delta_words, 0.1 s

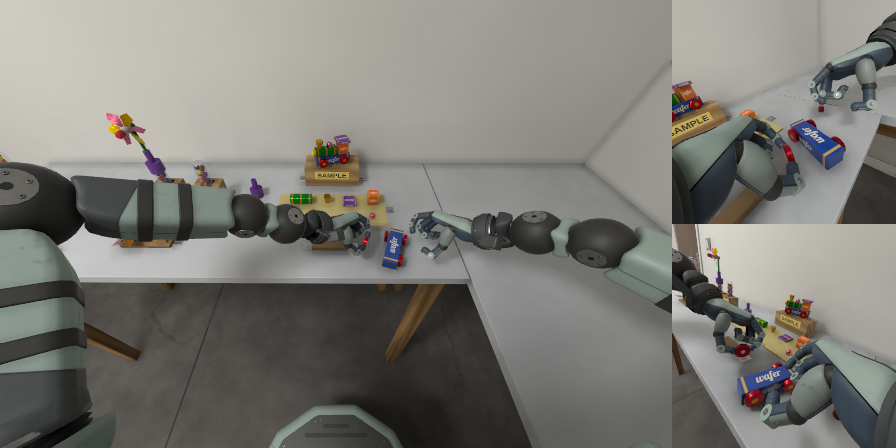R 168 410 329, -65 75 -11, -33 -15 93, 23, tips 13 15 91, 14 64 91, 5 37 62, -8 34 55. L 68 433 344, 62 76 -20, -41 10 -91, 13, tips 14 -21 91, 15 -55 92, 5 -38 53, -9 -36 47. Base. Head 0 47. Camera 473, 0 73 68, 100 0 0

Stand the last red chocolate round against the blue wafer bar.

R right 1 up 3 away 6 ccw 9 tipright 2 open 1t500499500i500500500m500500500r500500500 L right 16 down 6 near 9 ccw 5 close 13t501492497i502510496m500500500r500500500 B500500500
